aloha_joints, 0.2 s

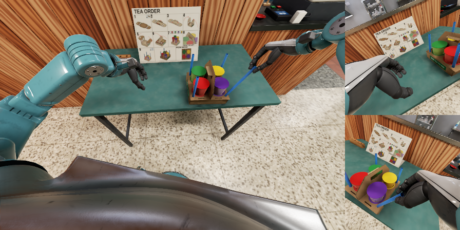R joints 76 41 -47 71 81 -74 9, 629 -247 211, -17 33 -93, 95 31 -6, 6, tips 15 35 125, 24 56 126, 6 55 125. L joints 48 52 -36 134 43 -90 78, 475 202 193, 9 -33 -94, -97 -26 0, 41, tips 15 -18 124, 24 -75 125, 6 -75 125. Torso joints 274. Base. Camera 148 13 532, 50 10 -86, 20 -98 0
[0.841, 0.912, -0.621, 2.343, 0.743, -1.563, 1.363, 0.43, 0.015, -0.018, 0.124, 0.024, -0.075, 0.125, 0.006, -0.075, 0.125, 1.323, 0.710, -0.816, 1.238, 1.408, -1.289, 0.158, 0.06, 0.015, 0.035, 0.125, 0.024, 0.056, 0.126, 0.006, 0.055, 0.125, 0.274, 0.000, 0.000, 0.000]

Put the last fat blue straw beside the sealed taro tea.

[0.841, 0.912, -0.621, 2.342, 0.743, -1.562, 1.362, 0.43, 0.015, -0.019, 0.124, 0.024, -0.075, 0.125, 0.006, -0.076, 0.125, 1.332, 0.728, -0.867, 1.410, 1.280, -1.289, 0.288, 0.03, 0.015, 0.036, 0.124, 0.024, 0.054, 0.125, 0.006, 0.054, 0.125, 0.274, 0.000, 0.000, 0.000]
